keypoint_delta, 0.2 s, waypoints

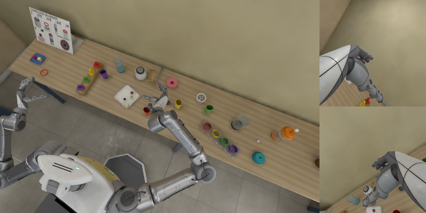R -22 856 425, -56 42 72, 81 10 58, 98, tips 9 -6 134, 25 108 136, 7 109 135, -11 109 131. L -688 893 457, 69 19 70, 59 40 -70, 104, tips 9 10 133, 25 -112 135, 6 -113 135, -11 -113 131. Base. Camera 1365, 2 93 36, 100 -2 0

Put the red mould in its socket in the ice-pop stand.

R496585512525529492466517469t503517500i500484500m500482500r500482500 L500500500500500500500499500
